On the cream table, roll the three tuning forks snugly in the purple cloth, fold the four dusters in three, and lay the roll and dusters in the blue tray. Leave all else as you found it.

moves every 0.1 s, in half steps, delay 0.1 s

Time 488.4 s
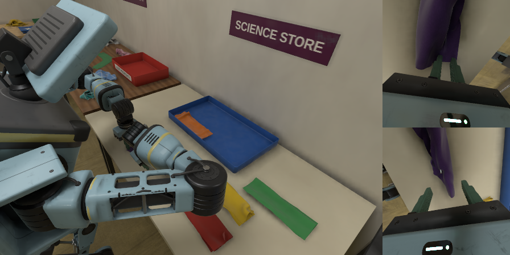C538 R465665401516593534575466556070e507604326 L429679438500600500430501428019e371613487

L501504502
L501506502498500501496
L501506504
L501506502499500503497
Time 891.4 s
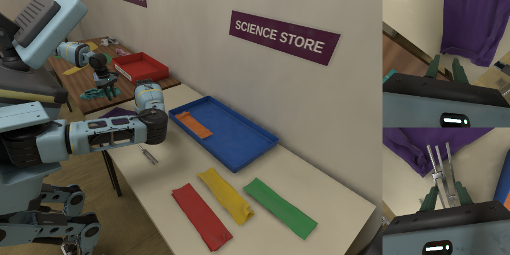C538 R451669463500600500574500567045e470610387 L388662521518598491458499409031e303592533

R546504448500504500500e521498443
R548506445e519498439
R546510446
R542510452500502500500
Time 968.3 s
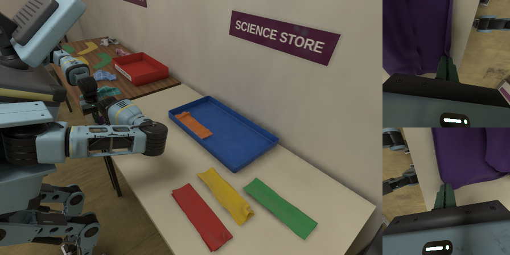C538 R414680442501600502568498573002e467620386 L372680488498600498416497446003e315600533

R503486501494500502500 L501486502500496500500
R504474505495500504500 L503476503498494501500
R506466504495502504500 L504472505497494499500
R508464505495502504500 L505470507497494499500
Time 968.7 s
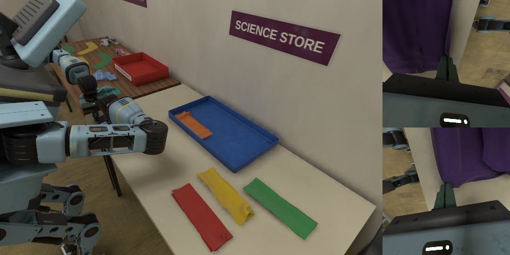C538 R415675443499600498569502573002e467618387 L373675489498600497418497443003e314599533

R508466505 L505470507498494501500
R510464509497500503500 L508470510498494501500
R513464512 L509472512496494501500
R515464516496500501500 L511472513497492503500
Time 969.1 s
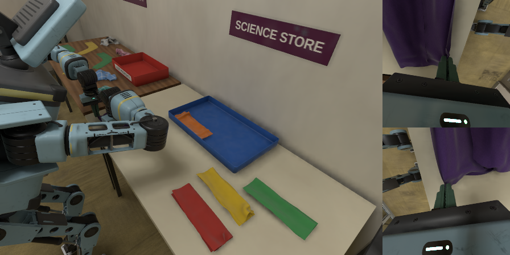C538 R418667445497600496569505572002e468614388 L374669490498600495421495439003e312596533

R516466520 L515472516499492503500
R519466521499500503500 L517472517499494503500
R519468521499500503500 L517474517499494503500
R521472522 L518478519499494503500
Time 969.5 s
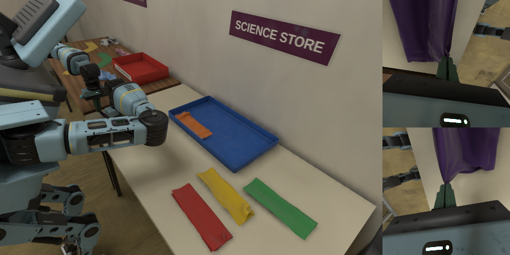C538 R421661448495600495569507572002e468610389 L377663493497600493423493436003e313593533

R522478524498500501500 L519480521500494500500e507484497
R525480527 L521482522500494500500
R526480529 L525484525500494500500
R529484530498500501500 L523488526499496503500
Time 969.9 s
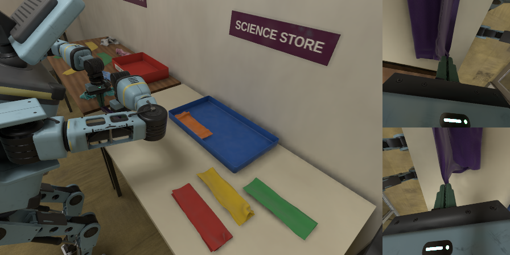C538 R426655454495600494568508572002e467606391 L382659499496600493427492432003e315591533

R529482532 L525484527500496500500
R526484529 L523486526500496500500
R525486525 L521488522500496500500
R521486522 L519488521500496500500
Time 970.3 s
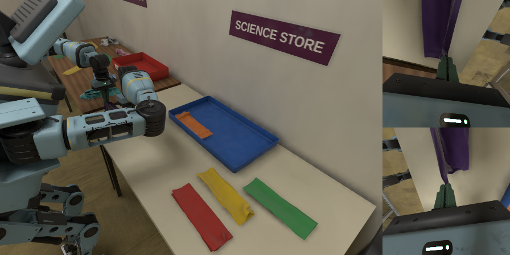C538 R432652460494600493568509572002e466604394 L386656503496600492429491430002e317590533

R519488521 L515488518501496502500
R515488518 L512488515501496502500
R511492513 L511492511
R507496506 L507496506
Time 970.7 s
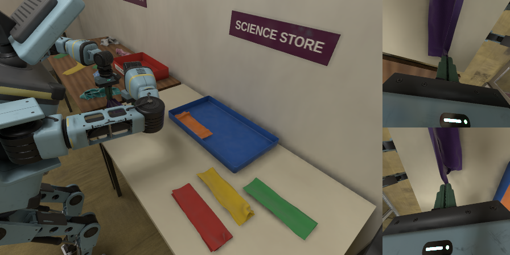C538 R436649464494600493568509572002e465603396 L390654507495600492431491428002e319589532

hold
hold
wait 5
R501498502 L501496502
R503494503 L503494503
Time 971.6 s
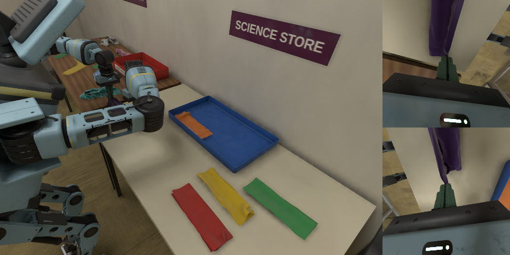C538 R436649464494600493568509572002e465602397 L390653507495600492431491429002e319589532

R504492505 L504494505499500498500
R505492507 L506494504
R505492509 L507492506
R507492508 L507490506
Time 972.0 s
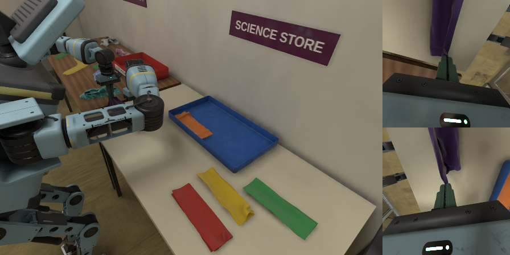C538 R437647466494600493568509572002e464601398 L391652508496600492431491429002e319589532

R507492506 L505490507
R504492505 L504492505
R504494505 L504494505
R504496505 L503496503499500498500
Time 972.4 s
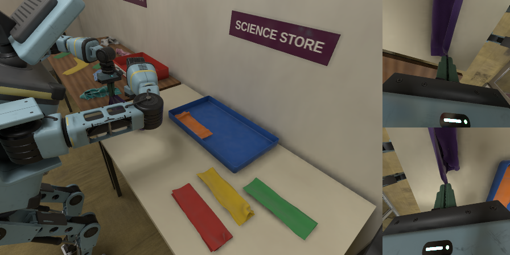C538 R438646467494600493568509572002e464601398 L392650509496600491431491429002e320588532

R503498503501500502500
R500500500
hold
hold
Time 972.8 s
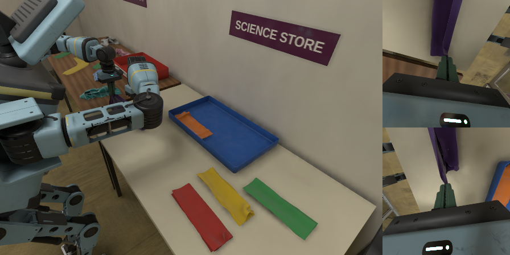C538 R438646467493600493568509572002e464601398 L393650510497600491430492429002e320588532

hold
hold
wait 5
R501500502 L501500502
R507500508 L507500508499500503500
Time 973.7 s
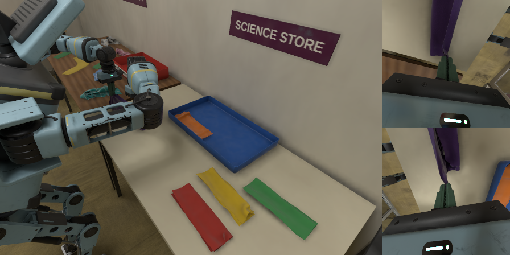C538 R438646467493600493568509572002e464601398 L393650510497600491430492429002e320588532

R514502514 L514502514
R521504520498500501500 L518504519499498503500
R522506524 L521504522499498503500
R525508525498500501500 L522506524
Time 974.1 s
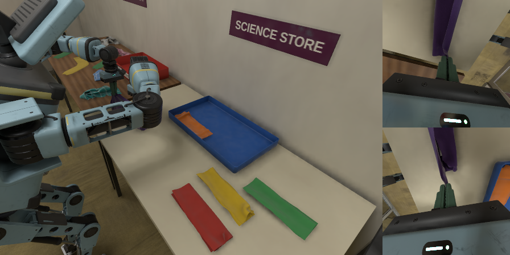C538 R442647471493599492568511572002e462601401 L396650513495599490431489428002e323589532

R525510527498500501500 L523508526499500503500
R525512525498500501500 L522508524
R523514526 L521510522
R525518525500500500500 L519514521500498500500e519502495
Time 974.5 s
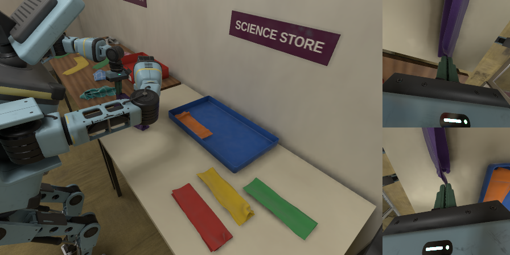C538 R447649476492599491568512572002e459601406 L400652518494599489431487428002e328591531

R523522526 L519520521498498501500e521504494
R522526524500500500500 L519522523e522508496
R521534520498500501500 L518530519
R521528522 L518524519500498500500
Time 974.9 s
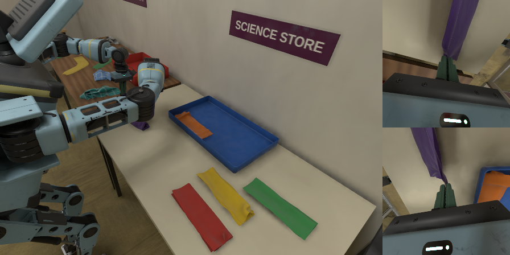C538 R452655481491599490568513572002e454603411 L404657522493599488432486428002e332593530

R519526521 L517522517
R515534518 L515530516
R517534517 L515532516502500499500
R515536516501500497500 L514532514
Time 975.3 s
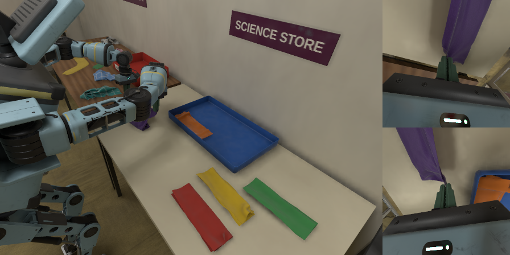C538 R456661485491599490568513572002e449605415 L408662526493599487433486427002e336596529

R511538513 L511532513504500499500
R507534508502500499500 L507530508
R504532505504500499500 L503528503501500497500
R503532503 L501528504501500497500
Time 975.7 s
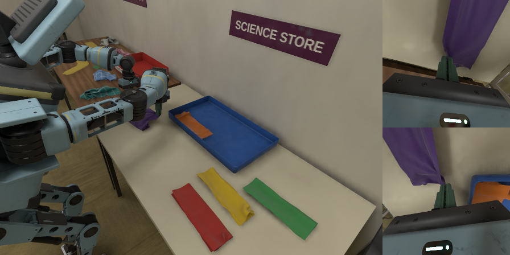C538 R458668488492599491568512572002e446609417 L410669528494599489432488427002e338599528

R503532501501500497500 L501528502
R501526502 L500524500502500499500e504504499
R500522500 L500518500
R500512500
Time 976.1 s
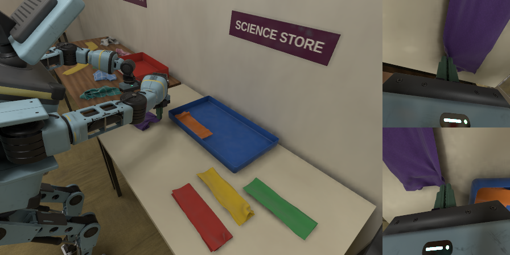C538 R458675488493599492568510572002e445612418 L410675528495599490432489427002e339601528

hold
hold
L501500502
hold
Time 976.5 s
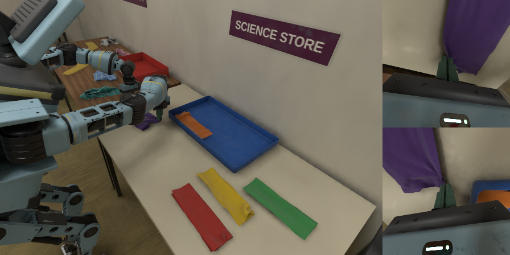C538 R458676488493599492568510572002e445612418 L410675529495599490432489427002e339601528

hold
hold
hold
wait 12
R501502502500500500510 L502502499500500500510
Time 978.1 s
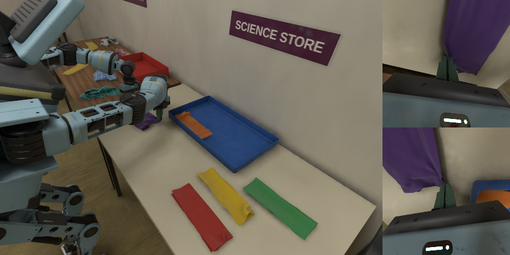C538 R458676488493599492568510572003e445612418 L410675529495599490432489427002e339601528

R503504503 L503504501500500500509
R503504503 L503506503
R505504502500500500505 L504506505500500500506
R503506503 L505504502
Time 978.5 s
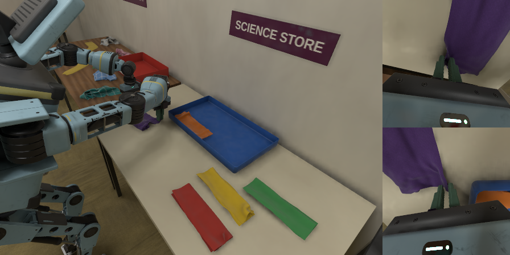C538 R459677489493599492568510573017e443612419 L411677529495599490432489427017e340602527

R503504503 L504504500
R501502502 L503502501
hold
hold
hold
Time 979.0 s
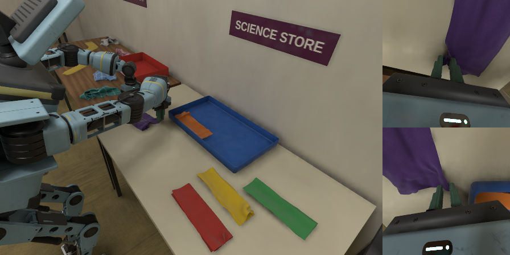C538 R459677489493599492568510573017e442612420 L411677529495599490432489427017e340602527

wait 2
R500482500500500500504 L501484502500500500503
R500464500500500500507 L503466503500500500506
R500454500 L503456503
R497458499500500500512e516474492 L498458501500500500512
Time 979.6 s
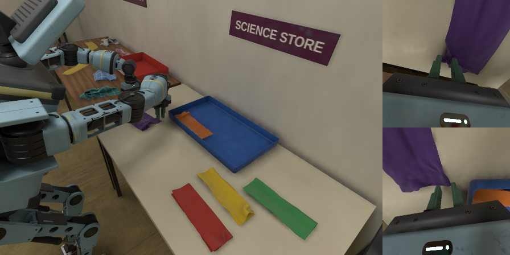C538 R459672489493599492568510573024e444610419 L412672530495599490432489427023e340600527

R489466494502500499500e527480481 L488466496
R478476483502500499513e537490469 L475476490501500497513
R461482472504500499500 L459482483502500495500
R449488462506500498510 L446488476504500494511e436482518
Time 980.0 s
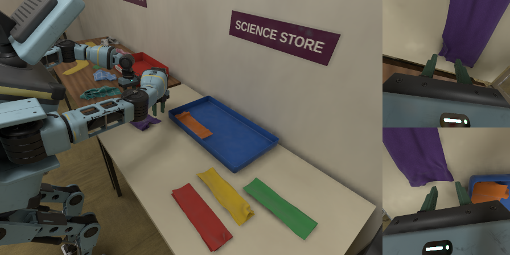C538 R455665486495600494568508573049e452607413 L407665528497600491432491427048e333597530

R446494461506500498500 L445492474505500496500
R452500465503500497508 L454498475506500498508
R461508470503500497500 L464508478506500498500
R464516473503500497507 L471516481506500498509
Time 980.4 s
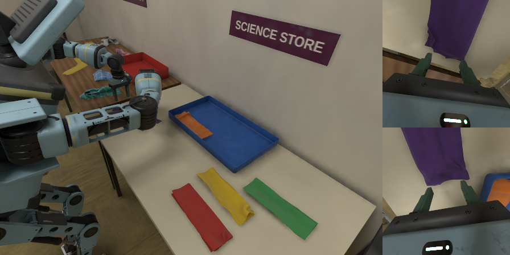C538 R445664479498600497568503573067e459609404 L398664523500600496432496427067e322594532

R470522477504500499500 L476520483506500500500
R478520483504500499500 L482520487504500500500
R489512489 L490514491
R497506497
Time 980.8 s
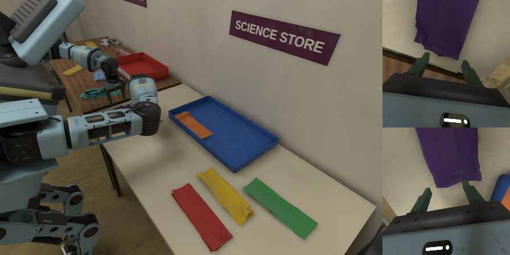C538 R440668474500600500568500573074e461611401 L393668520500600499432500427076e319596533

R498502501 L500500500502500499500
hold
hold
R500508500 L500508500
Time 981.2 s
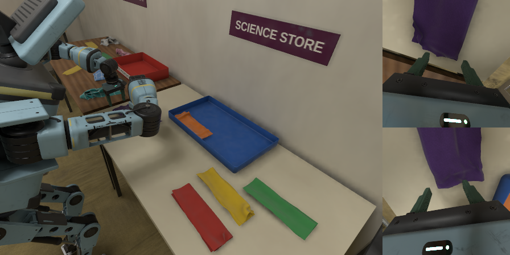C538 R440669474500600500568500573074e461612401 L393669520501600500432501427076e319596533

R500516500500500500497 L497518499
R499524498 L497524497
R501526497 L497526497498502501497
R501528497e499506498 L497528497
